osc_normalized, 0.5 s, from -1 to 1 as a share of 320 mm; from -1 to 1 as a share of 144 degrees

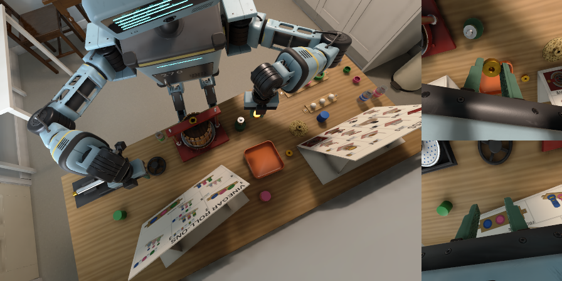R 539 -223 178, 1 0 -100, -25 97 -1, 42. L 378 252 175, 0 1 -100, 23 97 1, 29. Base. Camera 706 65 851, -36 -1 -93, 19 98 -9

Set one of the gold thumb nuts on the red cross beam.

[0.000, 0.000, 0.000, 0.000, 0.000, 0.000, 0.23, 0.009, -0.435, 0.059, -0.002, 0.000, 0.015, 1.00, 0.000, 0.000, 0.000]
